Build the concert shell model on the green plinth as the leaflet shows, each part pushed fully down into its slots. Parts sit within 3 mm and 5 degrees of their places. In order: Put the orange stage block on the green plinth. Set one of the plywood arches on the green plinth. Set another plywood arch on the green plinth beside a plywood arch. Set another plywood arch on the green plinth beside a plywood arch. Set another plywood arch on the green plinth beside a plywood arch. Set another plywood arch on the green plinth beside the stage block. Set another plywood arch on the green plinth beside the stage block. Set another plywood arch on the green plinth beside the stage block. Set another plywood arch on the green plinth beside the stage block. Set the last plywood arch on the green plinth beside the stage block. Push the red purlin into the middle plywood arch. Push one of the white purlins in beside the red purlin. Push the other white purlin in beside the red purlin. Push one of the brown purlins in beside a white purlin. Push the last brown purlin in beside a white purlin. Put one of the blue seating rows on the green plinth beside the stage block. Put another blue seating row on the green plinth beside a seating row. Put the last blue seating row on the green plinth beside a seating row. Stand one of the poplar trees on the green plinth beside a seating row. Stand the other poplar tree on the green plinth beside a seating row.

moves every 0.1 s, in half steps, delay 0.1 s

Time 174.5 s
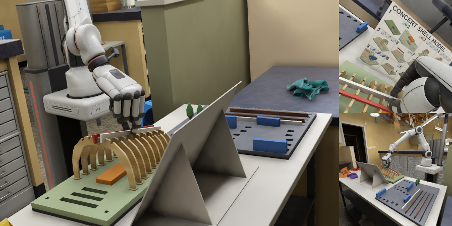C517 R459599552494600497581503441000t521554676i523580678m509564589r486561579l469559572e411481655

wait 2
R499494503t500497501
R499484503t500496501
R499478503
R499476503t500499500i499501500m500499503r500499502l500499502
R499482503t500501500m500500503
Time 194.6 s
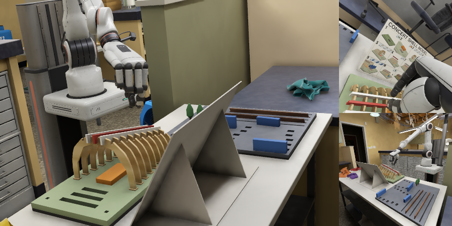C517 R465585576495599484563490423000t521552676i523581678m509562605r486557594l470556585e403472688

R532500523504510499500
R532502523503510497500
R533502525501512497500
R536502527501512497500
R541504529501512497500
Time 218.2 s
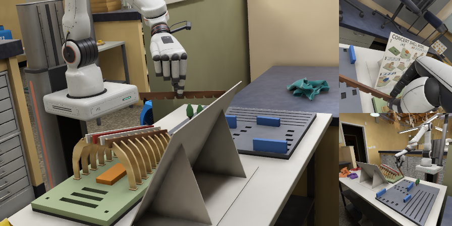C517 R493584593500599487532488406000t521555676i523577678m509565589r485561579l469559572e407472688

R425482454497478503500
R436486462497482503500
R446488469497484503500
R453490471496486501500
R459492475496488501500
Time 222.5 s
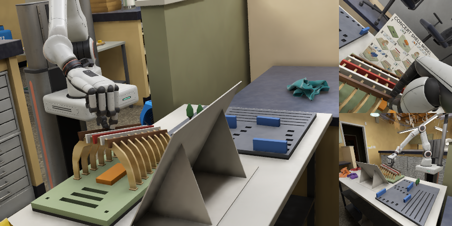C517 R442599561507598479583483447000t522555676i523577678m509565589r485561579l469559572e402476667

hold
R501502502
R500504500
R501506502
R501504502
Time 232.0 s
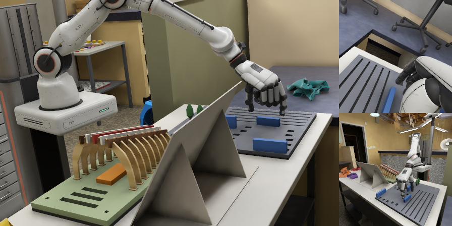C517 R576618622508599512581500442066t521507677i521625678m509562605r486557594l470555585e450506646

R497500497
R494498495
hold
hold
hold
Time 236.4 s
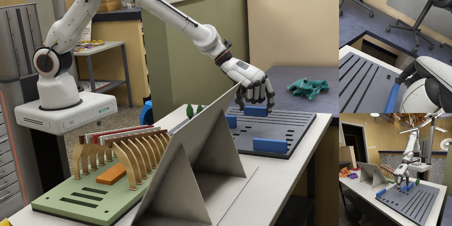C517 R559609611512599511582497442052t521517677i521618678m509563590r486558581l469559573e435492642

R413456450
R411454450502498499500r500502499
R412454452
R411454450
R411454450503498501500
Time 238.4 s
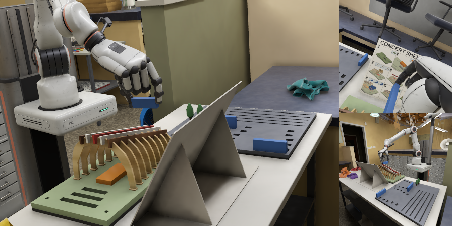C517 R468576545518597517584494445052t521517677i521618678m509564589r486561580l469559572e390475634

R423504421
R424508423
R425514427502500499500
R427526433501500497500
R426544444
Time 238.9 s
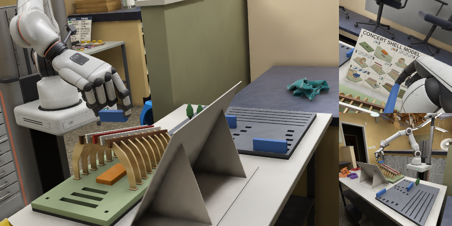C517 R447578524519596519584494446052t521517677i521618678m509564589r486561580l469559572e387482618

R436564463500500500500
R453584485500498500500
R469600501499498498500
R483606512499500498500
R492598513
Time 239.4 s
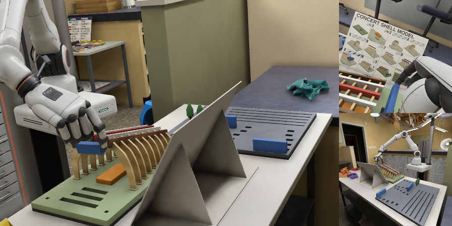C517 R433600518521596521585493448052t521517677i521618678m509564589r486561580l469559572e384490604

R495588512500500500500
R498570507
R499546504
R499522504
R499506504
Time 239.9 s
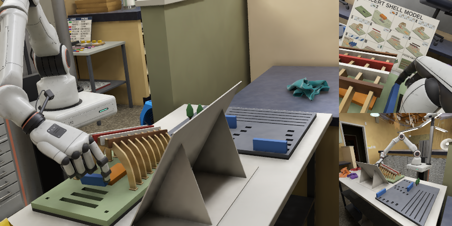C517 R432620519521595522585493448052t521517677i521618678m509564589r486561580l469559572e384496597

hold
hold
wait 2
R501498502
R501498504
hold
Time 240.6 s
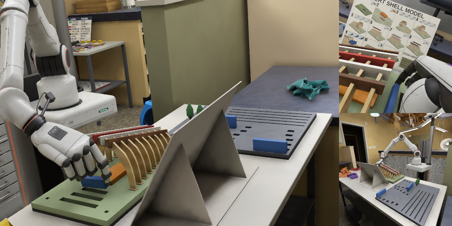C517 R433620519521595521585493448052t521517677i521618678m509564589r486561580l469559572e384496597

R501498502
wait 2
R499500503
R496504501500498500500
R496508499502498499500
R497508499
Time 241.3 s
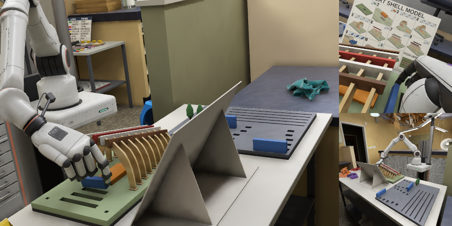C517 R432621519521595521585493449052t521517677i521618678m509564589r486561580l469559572e384497596

hold
R501502502
R501504502
R497502505
R495500506501500502500
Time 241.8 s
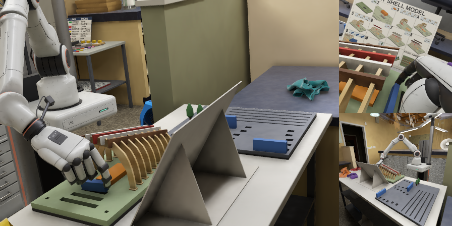C517 R432623519521595522585493448052t521517677i521618678m509564589r486561580l469559572e384498595

R499502503502500508500
R504502499506500511500
R503502497505500509500
R501500496
R499500498498498501500
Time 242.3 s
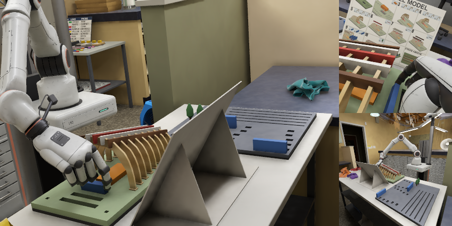C517 R432624519515596526586501448052t521517677i521618678m509564589r486561580l469559572e386498595

R501502502494500502500
R502506506489500506500
R506506511484500509500
R506504511484500509500
R502500508487500506500
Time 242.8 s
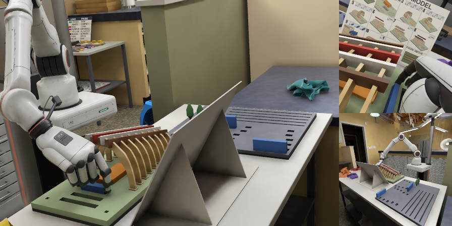C517 R432626519510598517586500449052t522517677i521617678m509564589r486561580l469559572e387495598

R502498506493500504500
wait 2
R499498503
Rt501517498i501484499
Rt500508500i500493500
Rt500499500i500501500
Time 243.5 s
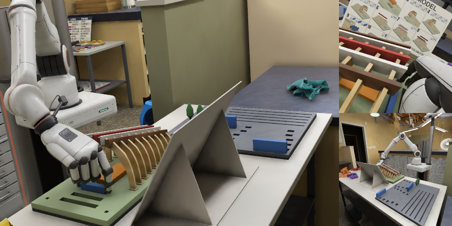C517 R432626520507599513586500449053t522517677i521618678m509564589r486561580l469559572e388494600

R501498502t500499500
Rt500499500i500501500
Rt500498500i500502500
Rt500496500i500504500
Rt500494500i500504500m500499507r500497504l501498505
Rt500496500i500502500m500499508r500497509l500498504
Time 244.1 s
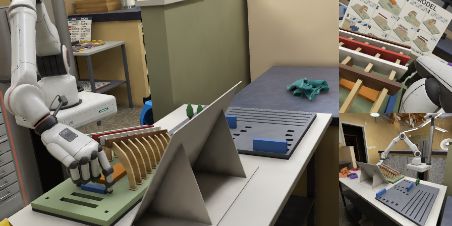C517 R433626520507599513586500449059t522512677i521622678m509563589r486561580l469559572e388494600

Rm500500508r500498506l501497508
Rm500500508l500499505
Rm500499508r500500503l500500504
Rl501500502
R499490503m500500503r500500503l501500502
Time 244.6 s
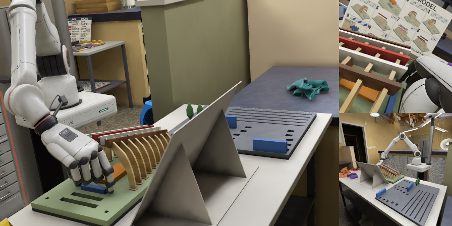C517 R433626520507599513586500449062t522509677i521624678m509562604r486558588l469557581e388494600

R499480503r500500503l501500502
R500474500r500500503l500500502
R500474500l500499502
R499482503r500499502
hold
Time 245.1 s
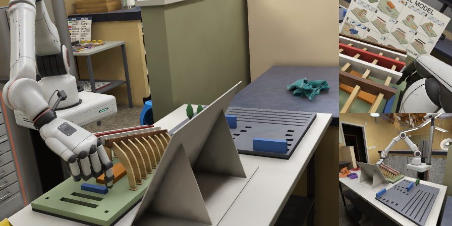C517 R433621520507599513586500449062t522509677i521624678m509562605r486558593l469556584e388491603

Rl501500500
hold
Rt500499500i501501500
R501484502t500493500i501507500
R501464502498500501500t500488500i500512500
R503436501496500501500
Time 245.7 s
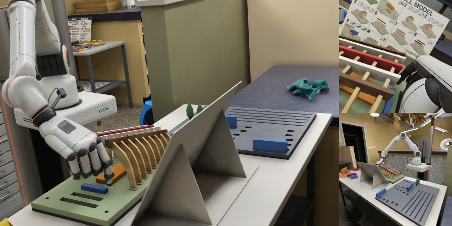C517 R433618520507599513586500449069t521505677i522628678m509562605r486557594l470556585e387490605

R507412502496500501500
R516396499496500501500
R527392498497498503500
R541400498497498503500
R558410498
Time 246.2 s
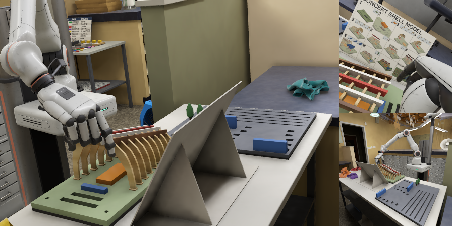C517 R437593519506599509586499449081t521497677i521636678m509562605r486557594l470556585e388482617

R575422506499500503500
R587436517497498503500
R593442528494498502500
R591446536494500502500
R590448545496500501500
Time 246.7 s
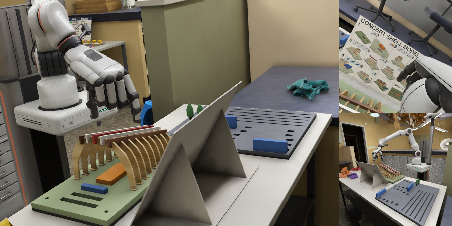C517 R459574522503600506586500449081t521497677i521636678m509562605r486557594l470556585e394479625

R587454550496498501500
R588458552496498499500
R590460553496500499500
R589466556496500501500
R593470555494498502500
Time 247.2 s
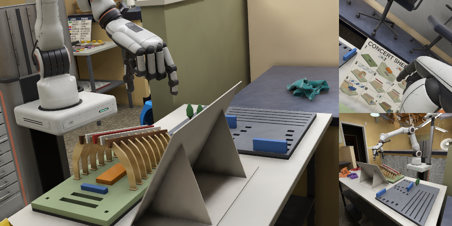C517 R485563536501600502586500449080t521497677i521636678m509562605r486557594l470556585e399477632

R594476552
R596482552496500501500
R597488549496500501500
R597492549496498499500
R598498547496498499500
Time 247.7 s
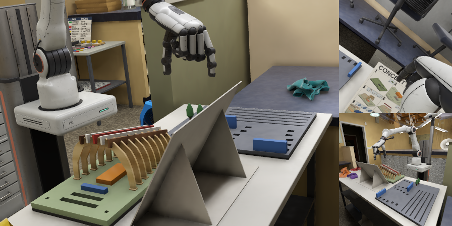C517 R512558549498600498586500450080t521497677i521636678m509562605r486557594l470556585e408480633

R600504544494500500500
R599512542496500499500
R597518541496498499500
R597530537496498499500
R594542531494500500500
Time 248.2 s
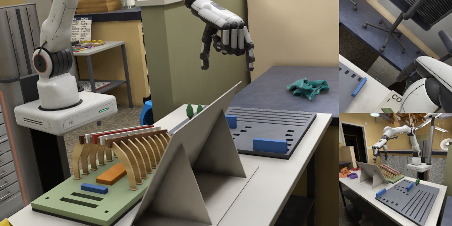C517 R540561561496600494587500450080t521497677i521636678m509562605r486557594l470556585e426489631

R584556526494500500500
R574572521496498499500
R558586511496498499500
R543598503496500499500
R529604499496500499500
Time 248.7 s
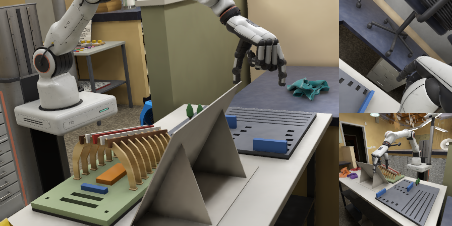C517 R561580566494599490587500451080t521497677i521636678m509562605r486557594l470556585e442503629

R518608497496500499500
R509606495495500497500
R503602495496498499500
R498584494496498499500
R495562497496500499500
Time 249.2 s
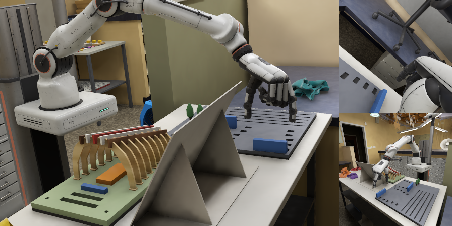C517 R566609566493599487587500451080t521497677i521636678m509562605r486557594l470556585e450514627

R495530497
R496510499
hold
hold
hold
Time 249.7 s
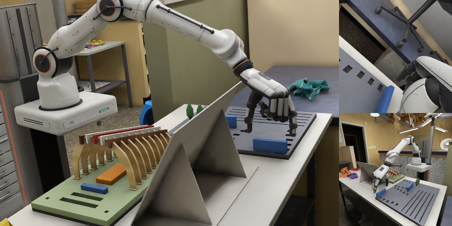C517 R566615565493599485587499451080t521497677i521636678m509562605r486557594l470556585e451515627

hold
R497498497
R494498495
hold
hold
hold
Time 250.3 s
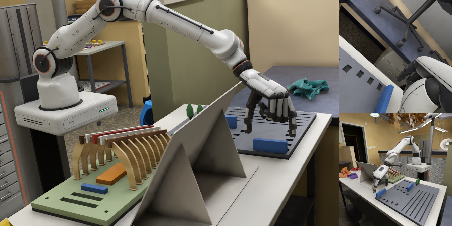C517 R566615565493599485587499451080t521497677i521636678m509562605r486557594l470556585e450515626

R496508499
R496520499500502500500
R496530499
R497528499
R497524499
R497516499
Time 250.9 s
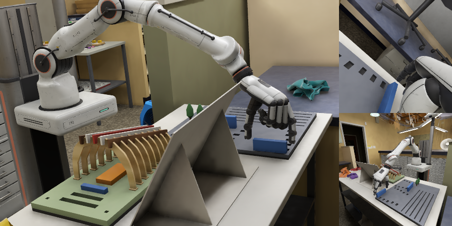C517 R565622565493599485587499451080t521497677i521636678m509562605r486557594l470556585e452518626

R498508501
hold
hold
hold
Rt500504500i500494500
hold
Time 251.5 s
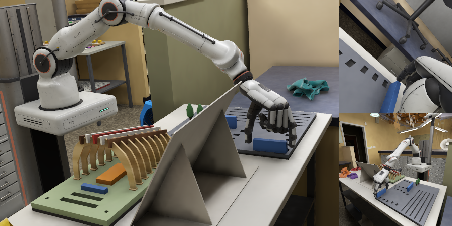C517 R566624565493599485587499451079t522498677i521634678m509562605r486557594l470556585e452518626

Rt500504500i500494500
Rt500504500i500494500
Rt500504500i500494500
Rt500504500i500494500
Rt500506501i501493501m500500499r500500499l500500499
Rt500514501i501486501m500499495r500500496l500500496
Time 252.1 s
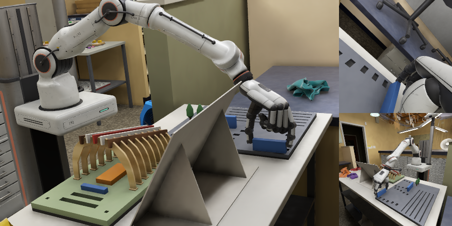C517 R566624565493599485587499451070t522503677i521626678m509562605r486557594l470556585e452518626

Rt500521500i501479500l501500496
Rm500500495r500500496l501501496
Rt501521500m500500495r500500496l501501496
Rr500500496
R496490499m500500496r499501496l500501497
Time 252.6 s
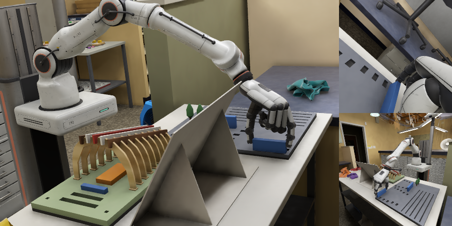C517 R566624565493599485587499451068t522504677i521625678m509561597r487557587l470557578e452518626

R496478499m500500496r499501496l500501497
R493458504
R483438514m500501496r500501496l500501497
R469422527501500497500
R451416538
